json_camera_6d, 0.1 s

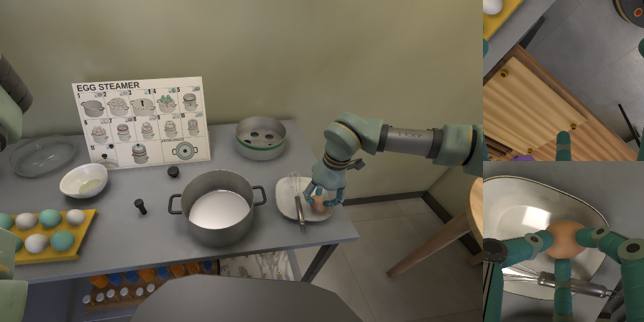R 230 110 630, 0 71 70, -21 69 -69, 26, tips 0 -20 146, 20 11 147, -19 10 147. L -576 184 318, 0 72 70, 100 5 -5, 142, tips 0 82 147, 71 -41 147, -71 -41 147. Base. Head 4 44. Camera 566, 0 -72 -70
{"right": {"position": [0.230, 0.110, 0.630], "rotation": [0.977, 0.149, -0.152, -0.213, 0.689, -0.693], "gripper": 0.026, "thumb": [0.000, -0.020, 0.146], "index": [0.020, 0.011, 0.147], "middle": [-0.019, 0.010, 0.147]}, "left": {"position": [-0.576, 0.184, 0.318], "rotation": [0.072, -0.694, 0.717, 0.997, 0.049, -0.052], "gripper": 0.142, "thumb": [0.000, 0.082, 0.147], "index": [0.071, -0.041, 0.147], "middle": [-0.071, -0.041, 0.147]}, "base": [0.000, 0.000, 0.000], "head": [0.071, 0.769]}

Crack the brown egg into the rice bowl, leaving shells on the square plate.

{"right": {"position": [0.232, 0.121, 0.638], "rotation": [0.977, 0.147, -0.155, -0.214, 0.682, -0.699], "gripper": 0.012, "thumb": [0.000, -0.015, 0.145], "index": [0.010, 0.006, 0.144], "middle": [-0.010, 0.006, 0.143]}, "left": {"position": [-0.575, 0.183, 0.318], "rotation": [0.072, -0.693, 0.717, 0.997, 0.050, -0.051], "gripper": 0.142, "thumb": [0.000, 0.082, 0.147], "index": [0.071, -0.041, 0.147], "middle": [-0.071, -0.041, 0.147]}, "base": [0.000, 0.000, 0.000], "head": [0.071, 0.769]}
